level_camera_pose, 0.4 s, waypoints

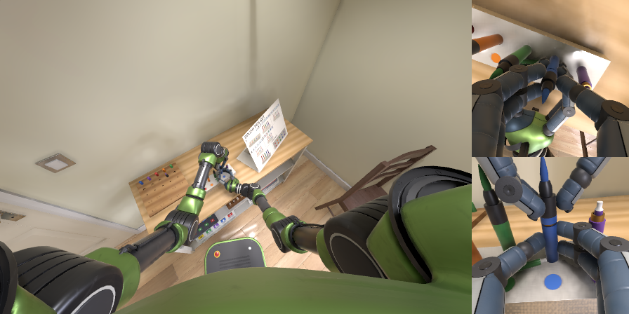R -88 874 453, -59 10 80, 81 0 59, 8, tips 0 -12 145, 12 13 146, -12 13 146. L -90 828 460, -9 99 -9, 63 13 76, 11, tips 0 15 145, 12 -13 147, -12 -14 147. Base. Camera 939, 0 84 54, 100 0 0
R478719363441510580581500559008t500500500i500500500m500500500 L478707365491599491563513576011t500500500i500500500m500500500 B500500500

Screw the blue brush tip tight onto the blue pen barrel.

R478719363441510580581500559000t500522489i500479490m500482492 L478707365491599491564512576000t500492497i500507498m500506497
